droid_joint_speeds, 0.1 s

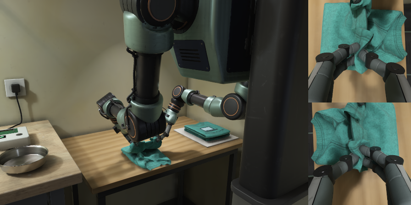R joints 12 -8 81 23 -87 1, 506 -66 83, 9 50 -86, 100 -3 9, 1, tips 0 -9 146, 12 7 147, -12 11 146. L joints 14 -9 78 24 -87 -2, 508 49 84, 6 -53 -84, -100 3 -9, 0, tips 0 6 145, 12 -7 148, -12 -10 146. Torso joints 813. Base. Camera -392 512 520, 82 -51 -24, -53 -85 1

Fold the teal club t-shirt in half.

[-0.13, -0.01, 0.05, 0.03, 0.03, -0.05, 1.00, 0.000, 0.000, 0.000, 0.000, 0.000, 0.000, 0.000, 0.000, 0.000, -0.17, 0.02, 0.12, 0.06, 0.06, 0.04, 1.00, 0.000, 0.000, 0.000, 0.000, 0.000, 0.000, 0.000, 0.000, 0.000, 0.000, 0.000, 0.000, 0.00]
